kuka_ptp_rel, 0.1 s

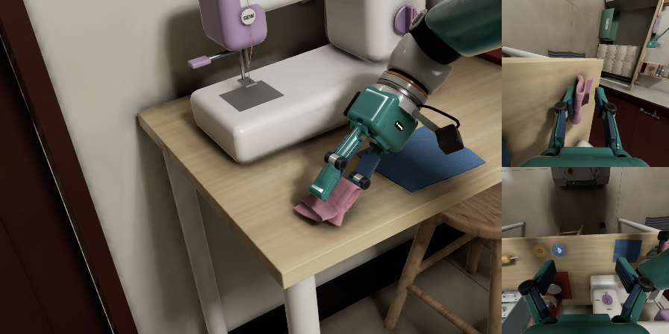R joints -30 51 54 -17 85 33, 550 24 989, 0 0 -100, 0 100 0, 96. L joints 1 75 46 -73 85 33, 632 371 780, -10 79 -61, -7 60 79, 33. Torso joints 471. Camera 134 689 1214, 77 -33 -54, -47 -87 -13

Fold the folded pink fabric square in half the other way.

L: PTP_REL {A1 0.58, A2 -1.85, A3 0.89, A4 3.23, A5 -2.02, A6 -1.81}
L: GRIP(56.2)
